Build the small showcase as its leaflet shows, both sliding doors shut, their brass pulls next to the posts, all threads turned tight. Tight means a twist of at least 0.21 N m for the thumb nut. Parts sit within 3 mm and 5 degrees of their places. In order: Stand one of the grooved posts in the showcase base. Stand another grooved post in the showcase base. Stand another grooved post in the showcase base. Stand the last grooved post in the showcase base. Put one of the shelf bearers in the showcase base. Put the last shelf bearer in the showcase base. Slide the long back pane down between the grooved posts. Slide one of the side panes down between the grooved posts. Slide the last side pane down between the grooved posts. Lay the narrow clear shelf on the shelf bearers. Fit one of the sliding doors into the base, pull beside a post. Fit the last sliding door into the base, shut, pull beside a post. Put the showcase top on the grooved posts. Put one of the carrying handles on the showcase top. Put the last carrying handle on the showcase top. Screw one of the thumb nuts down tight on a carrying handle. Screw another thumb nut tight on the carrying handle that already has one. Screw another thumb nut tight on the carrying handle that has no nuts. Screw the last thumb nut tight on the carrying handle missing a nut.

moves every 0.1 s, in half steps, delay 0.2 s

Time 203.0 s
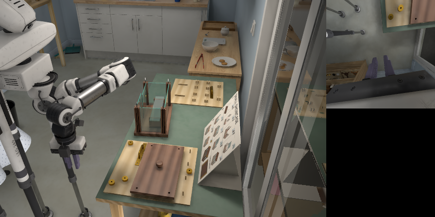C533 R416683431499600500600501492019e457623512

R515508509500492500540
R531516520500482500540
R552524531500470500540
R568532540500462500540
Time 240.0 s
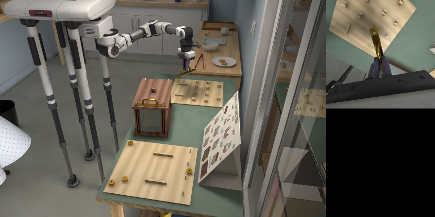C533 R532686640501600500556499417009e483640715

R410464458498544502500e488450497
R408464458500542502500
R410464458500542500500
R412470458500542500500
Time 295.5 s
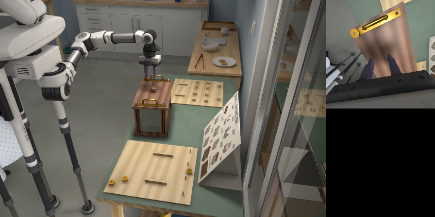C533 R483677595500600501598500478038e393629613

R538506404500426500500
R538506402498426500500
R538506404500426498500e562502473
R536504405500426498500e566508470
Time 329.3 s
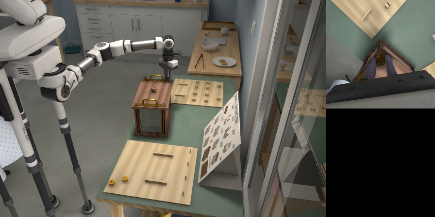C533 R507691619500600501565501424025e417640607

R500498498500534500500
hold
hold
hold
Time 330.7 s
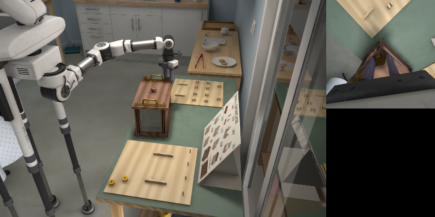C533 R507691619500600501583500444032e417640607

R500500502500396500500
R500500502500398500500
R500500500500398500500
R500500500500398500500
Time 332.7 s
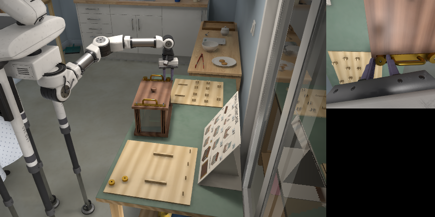C533 R507692619501600500400501493032e417632605

R500500498500418500500
R500500500500438500500
R500500502500466500500
hold
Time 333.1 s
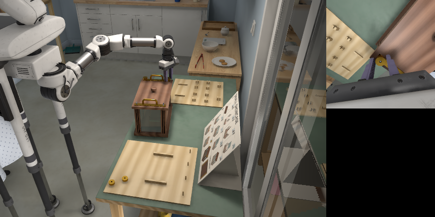C533 R507691618501600500436501423032e417630605

hold
hold
hold
R500500500500516502500
R500500500500536502500
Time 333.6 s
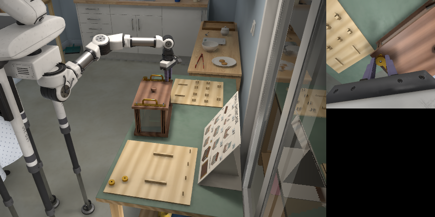C533 R507692619501600501449501414027e417629604

R500500500500566500500
R500500500500592500500
R498500500500604500500
R500500500500606500500
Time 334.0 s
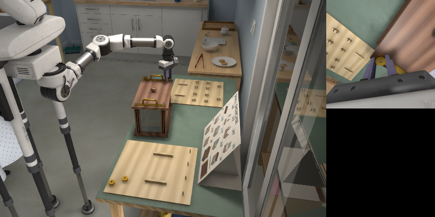C533 R507692619501600501421501439027e417630605

R500500500500606500500
R500500502500606500500
R500500502500606500500
R500500502500606500500
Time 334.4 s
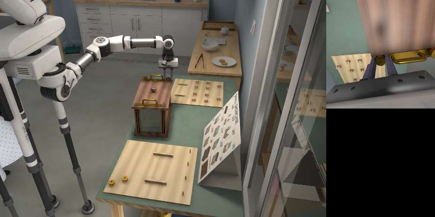C533 R507692619501600501401501514027e417633605

R500500502500606500500
R500500502500604500500
R500500502500586500500
R500500502500564500500
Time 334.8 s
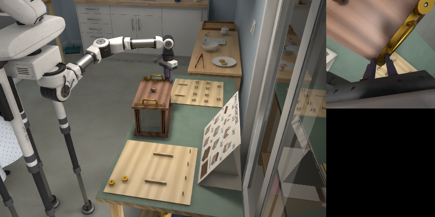C533 R507692619501600500442500581027e417635606

R502500502500552500500
R502498502500546500500
R502498502500544500500
R502498502500544500500
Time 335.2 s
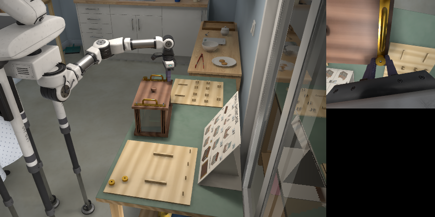C533 R507692619500600500486500599027e417636606

R502498502500544500500
R502498502500544500500
R502498502500544500500
R502498502500544500500
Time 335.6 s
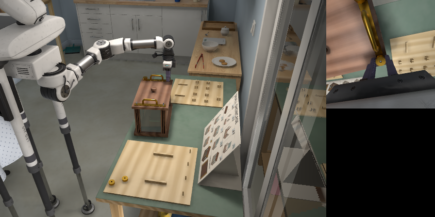C533 R507692619500600500520500598027e417637606

R502498502500544500500
R502498502500544500500
R502498502500544500500
R502498502500544500500
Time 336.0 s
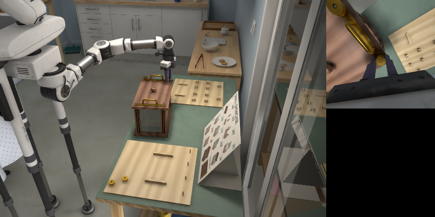C533 R507692619500600500551500586027e417638606

R502498500500544500500
R502498500500546500500
R502498500500546500500
R502498500500544500500
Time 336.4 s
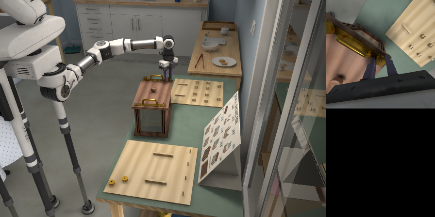C533 R507692619500600501577500564027e417638606

R502498500500544500500
R502498500500544500500
R502498500500534500500
R502498500500522500500
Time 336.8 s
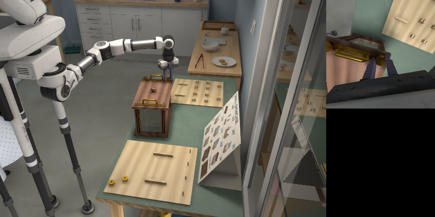C533 R507692619500600501594500535027e417639607

R502498500500518500500
R502498500500516500500
R500500500500494500500
hold
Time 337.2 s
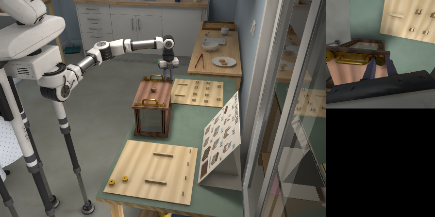C533 R507692619500600501598500520027e417639607

hold
hold
hold
R500500500500510500500
R500500500500518500500
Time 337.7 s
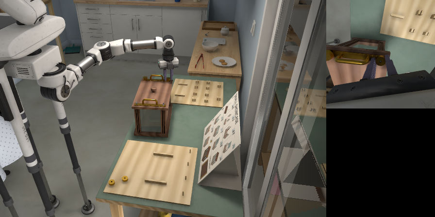C533 R507692619500600501597500523026e417639607

R500500500500514500500
R500500500500508500500
hold
hold
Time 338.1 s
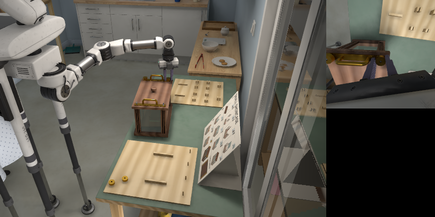C533 R507692619500600501599500516027e417639607

R500500500500502500510
R500500498500502500506
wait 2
R500500500
hold
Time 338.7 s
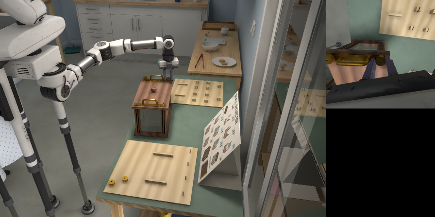C533 R507692619500600501599500515035e417639607

hold
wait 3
R500482500
R500460500
R500432498
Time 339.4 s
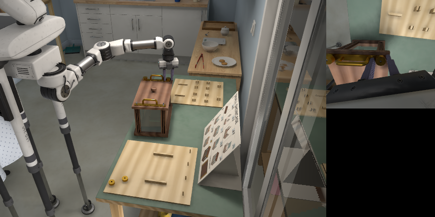C533 R507692619500600501599500515033e417639607

R497414490500498500500
R489414467500490500500
R479428442500480500525
R471458418500474500500
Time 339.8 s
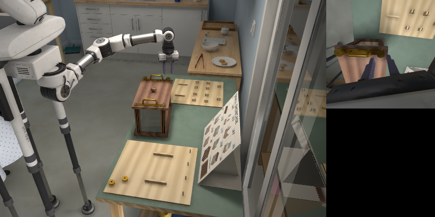C533 R507681618500600501599500515033e418633605

R468488404500470500500
R465508399498468502500
R465516397498468500500
R465518397498466500500
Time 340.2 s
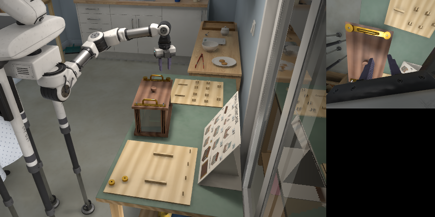C533 R501668601501600501594499533045e412625606

R465516399498466500500
R465516397498468500500
R465518397500468500500
R465518397498466502500e512500495
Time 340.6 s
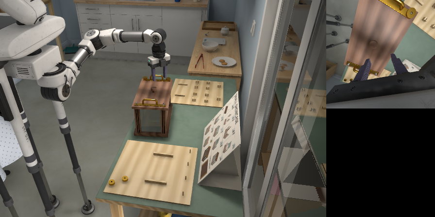C533 R494671579501600500583499556058e408623607

R465516397498466500500e522514496
R467516398498468500500e525504490
R465516399500468500500e533508487
R465516399500468500500e543516484
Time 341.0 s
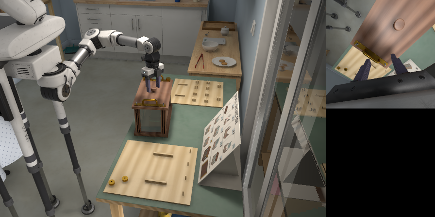C533 R486675556500600500567500575058e410622605

R465518399498468500500
R465516399498468500500e544492470
R465516399500468500500e555508467
R465516399500466500500e559508461
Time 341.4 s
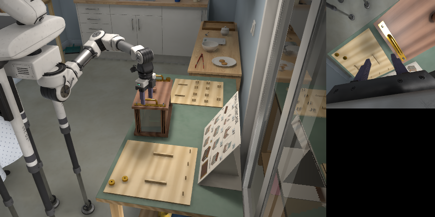C533 R478678534500600500547500588058e418623602

R467516398498466500500e556496453
R467514398498468500500e564510448
R465514399498468500500e565510442
R465516399500468500500e562500432
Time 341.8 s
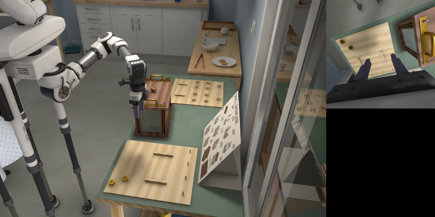C533 R470682511500600500523500597058e430623593

R465516399500468500500e566512424
R465520401500468500500e561514420
R468526402498468500500e551502417
R470544412498470500500e543504420
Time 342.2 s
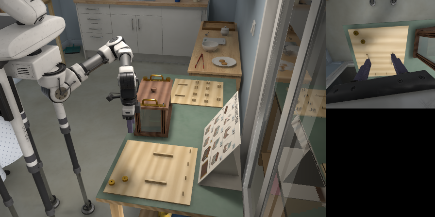C533 R462685489500600500499500600058e444625578

R476564426500476500500
R484586451500484500500
R490598473498492500500
R495594490498496498500
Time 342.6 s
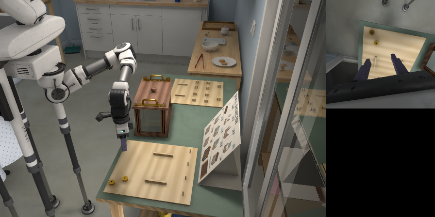C533 R456695470499600500478500597058e455626560

R500582498
R500560500
R500538500
R500518502
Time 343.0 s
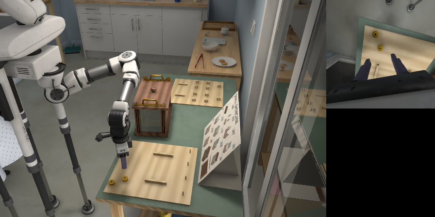C533 R454715466500600500474500596058e459635554

hold
hold
hold
hold
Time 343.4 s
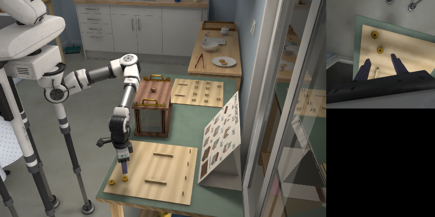C533 R454720466500600499474501596058e460637554

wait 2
R500516500
R500532498
R498544498
R498552500500502500500
R498554500
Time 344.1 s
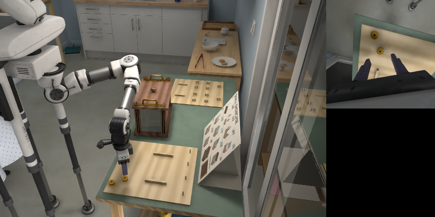C533 R454724466500600499474501597058e460639553

R500552500
R500544500
R500530498
R498516500
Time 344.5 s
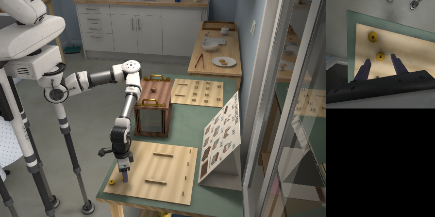C533 R454735466500600500475500597058e462645551

hold
hold
R500498500500500500460
R500500500500500500460
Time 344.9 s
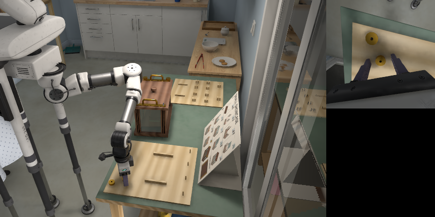C533 R453739466500600499475501597058e462648550

R500500500500500500460
hold
hold
R502500500500500500460
R500500500500500500472
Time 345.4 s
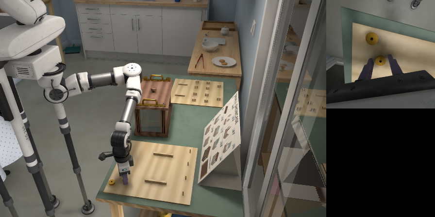C533 R453739466500600499475501597042e462648551

R500500500
hold
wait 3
R500482500
R500460500e497484508
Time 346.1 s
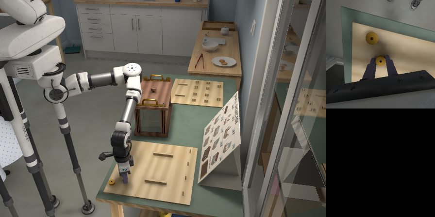C533 R453739466500600499475501597027e462648551

R500432500
R502412504500498500500
R510410519500490500500
R522418540500480502500
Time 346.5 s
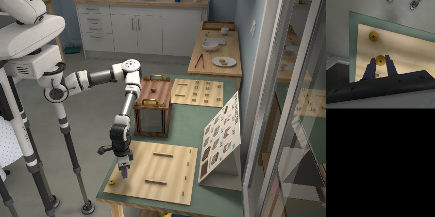C533 R454731466500600499475501597027e461644552

R534436563500468502500
R543452581500460500500
R548458588500456500500
R548458590500454500500
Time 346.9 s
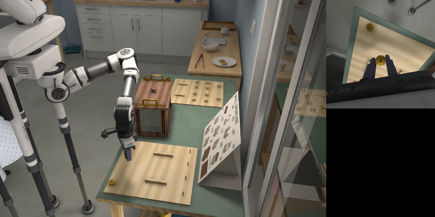C533 R460712477500600499457501590027e456633563

R550458590500454500500
R550458588502454500500
R548458588502454500500e448482551
R548458588500456500500e450492548
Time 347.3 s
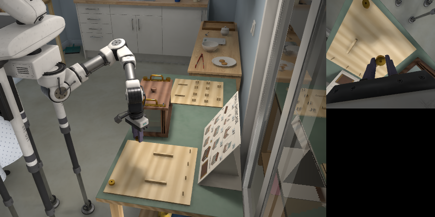C533 R471703496500600498429501570027e444627580

R548456590500456500500e458514548
R548456590500456500500e463514539
R548460588500454500500e464498529
R548458588502454500500
